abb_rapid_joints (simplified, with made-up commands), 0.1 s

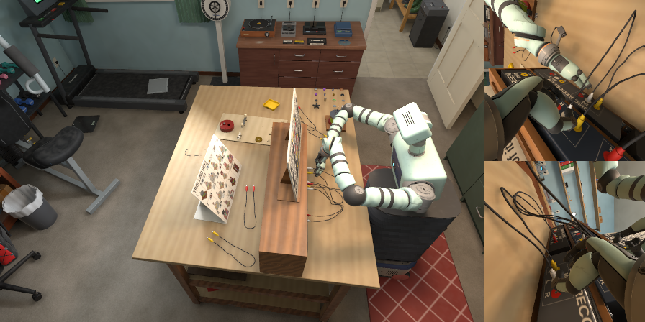R joints 70 63 -69 115 74 -13 -20, 533 -34 79, 47 42 -78, -2 88 47, 11, tips 15 23 91, 14 56 92, 6 36 62. L joints 110 40 -72 97 113 -93 6, 544 -6 195, 42 40 -82, 3 89 45, 10, tips 15 -23 90, 15 -56 91, 5 -36 61. Torso joints 173. Base. Camera 733 1019 1413, 13 -64 -76, -99 -13 -6
T_ROB_R: MoveAbsJ [70.4,63.0,-68.7,115.4,74.1,-12.6,-19.9], v10, fine, tool0;
T_ROB_R: g_MoveTo 10.7;
T_ROB_R: Set_thumb [14.5,22.9,90.7];
T_ROB_R: Set_index [14.3,56.0,92.0];
T_ROB_R: Set_middle [5.5,36.4,62.2];
T_ROB_L: MoveAbsJ [110.4,40.0,-71.7,97.0,113.5,-93.3,6.1], v10, fine, tool0;
T_ROB_L: g_MoveTo 9.8;
T_ROB_L: Set_thumb [15.0,-23.5,90.2];
T_ROB_L: Set_index [14.7,-55.6,91.5];
T_ROB_L: Set_middle [5.2,-36.2,61.1];
Set_torso [172.8];
Set_base [0.0,0.0,0.0];

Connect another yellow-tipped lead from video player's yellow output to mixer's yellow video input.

T_ROB_R: MoveAbsJ [70.3,69.1,-65.1,123.0,72.5,-15.4,-13.2], v400, fine, tool0;
T_ROB_R: g_MoveTo 10.3;
T_ROB_R: Set_thumb [14.0,23.4,91.4];
T_ROB_R: Set_index [14.0,55.2,92.0];
T_ROB_R: Set_middle [5.5,36.4,62.3];
T_ROB_L: MoveAbsJ [107.5,48.7,-68.3,108.1,110.3,-89.7,6.8], v500, fine, tool0;
T_ROB_L: g_MoveTo 9.7;
T_ROB_L: Set_thumb [14.5,-23.3,90.3];
T_ROB_L: Set_index [13.9,-55.8,91.3];
T_ROB_L: Set_middle [5.2,-36.4,61.4];
Set_torso [171.6];
Set_base [0.2,0.0,0.0];
